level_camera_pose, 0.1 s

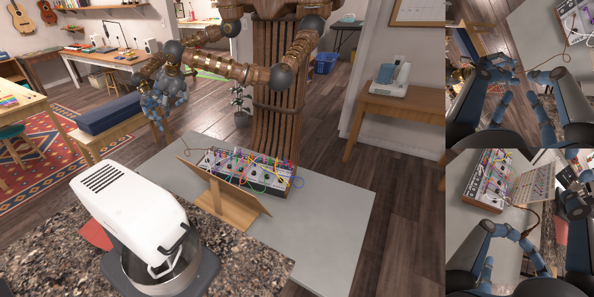R -373 578 1093, 50 58 -65, -79 0 -61, 3, tips 0 -11 161, 115 0 177, 0 11 162, -115 0 177. L -289 440 1016, -32 85 43, 90 41 -15, 52, tips 0 36 179, 36 0 179, 0 -36 179, -36 0 179. Base. Camera 879, -5 59 80, 100 9 0
R407645523550558435421500439003t500500500i500500500m500500500r500500500 L428610504468585543590541485052t500500500i500500500m500500500r500500500 B500500500

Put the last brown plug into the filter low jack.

R407645523550558435421500439000t501522480i501500500m497467465r499500500 L421611505465582545591541497052i499500500r501500500
